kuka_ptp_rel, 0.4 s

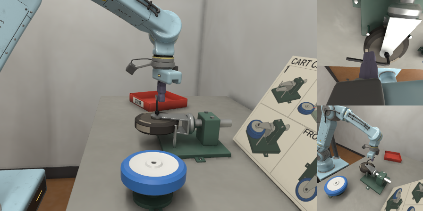R joints -32 25 -11 92 -16 75 -18, 526 210 130, -1 -1 -100, 29 -96 0, 0. Torso joints 373. Base. Camera 405 -492 305, 15 95 -27, 99 -15 4

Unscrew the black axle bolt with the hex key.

PTP_REL {A1 0.01, A2 -9.39, A3 -1.41, A4 14.66, A5 1.01, A6 -6.88, A7 5.03}
